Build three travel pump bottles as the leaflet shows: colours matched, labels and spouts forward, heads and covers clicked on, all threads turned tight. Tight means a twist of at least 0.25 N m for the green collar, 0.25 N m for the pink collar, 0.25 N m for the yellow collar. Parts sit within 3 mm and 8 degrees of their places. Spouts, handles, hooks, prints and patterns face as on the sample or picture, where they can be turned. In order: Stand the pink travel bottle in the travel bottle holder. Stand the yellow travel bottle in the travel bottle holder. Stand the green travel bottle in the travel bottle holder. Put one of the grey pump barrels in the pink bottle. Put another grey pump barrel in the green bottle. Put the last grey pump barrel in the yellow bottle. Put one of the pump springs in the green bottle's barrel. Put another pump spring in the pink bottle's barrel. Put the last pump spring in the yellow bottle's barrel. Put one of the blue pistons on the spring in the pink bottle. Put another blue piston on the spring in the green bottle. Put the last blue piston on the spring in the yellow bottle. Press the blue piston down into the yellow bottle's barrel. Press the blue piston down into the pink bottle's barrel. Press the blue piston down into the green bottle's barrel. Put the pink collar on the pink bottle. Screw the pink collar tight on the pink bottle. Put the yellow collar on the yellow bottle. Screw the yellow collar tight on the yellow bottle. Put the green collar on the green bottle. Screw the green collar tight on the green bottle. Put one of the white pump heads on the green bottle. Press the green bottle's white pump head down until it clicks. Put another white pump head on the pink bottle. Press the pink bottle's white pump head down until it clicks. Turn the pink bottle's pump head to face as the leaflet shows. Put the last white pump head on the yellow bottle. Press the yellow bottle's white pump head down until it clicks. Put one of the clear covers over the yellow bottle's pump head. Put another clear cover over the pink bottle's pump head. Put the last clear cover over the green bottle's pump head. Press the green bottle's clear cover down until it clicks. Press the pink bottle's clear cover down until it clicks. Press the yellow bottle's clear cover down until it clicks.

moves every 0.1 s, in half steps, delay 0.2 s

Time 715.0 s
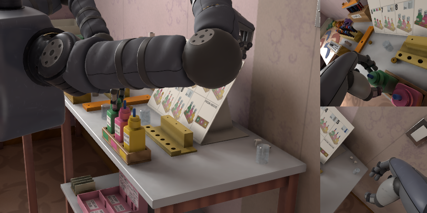C520 R540566523500600500578500562037t515521625i524573625m506573625r490540566l479539560e520543430 L467616584500600500489500401038t515480625i524427625m506427625r490460566l478461560e427537622

hold
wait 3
L500500498
hold
hold
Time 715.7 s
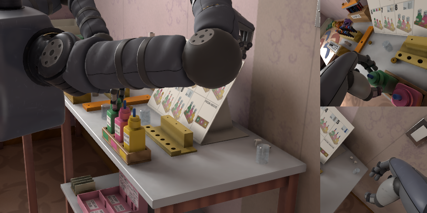C520 R540566523500600500578500562037t515521625i524573625m506573625r490540566l479539560e520543430 L467616584500600500489500401038t515480625i524427625m506427625r490460566l478461560e428537622

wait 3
L498500500500500502500
L499500502
hold
hold
